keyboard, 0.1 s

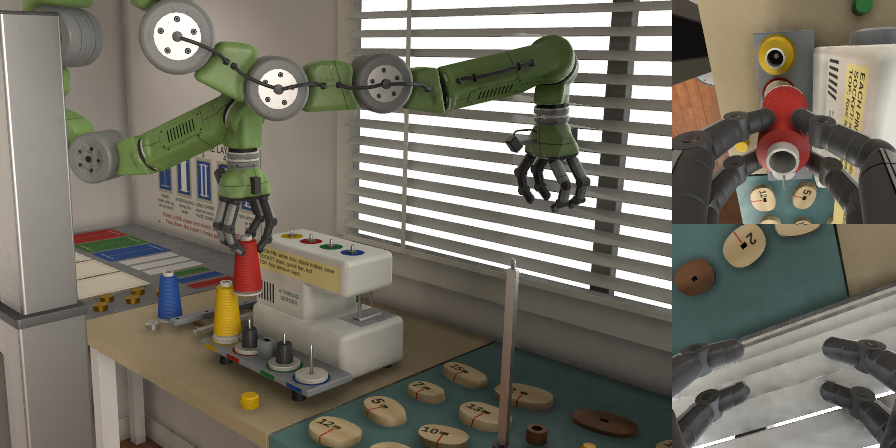R 388 274 1395, 8 99 8, -41 -4 91, 54, tips 18 -35 135, 18 35 134, -18 35 134, -18 -35 135. L -167 364 1440, 1 100 1, 78 -1 63, 11, tips 19 12 145, 18 -15 145, -18 -20 146, -18 19 147. Base. Camera 606, 0 22 98, 100 -1 0

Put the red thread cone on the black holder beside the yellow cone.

R> x1 L> d1 f9 s3 q1 x11
